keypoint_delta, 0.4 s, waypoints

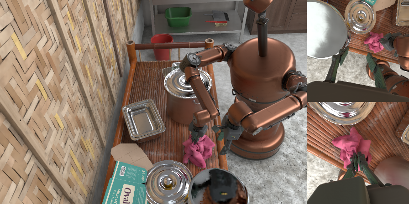R 148 1307 960, -8 98 16, -81 -16 56, 3. L 244 1047 734, -15 98 10, 3 -10 99, 70. Camera 1468, -6 70 71, 100 8 0

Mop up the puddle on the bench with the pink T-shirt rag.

R476583487493500505501501501 L500500500
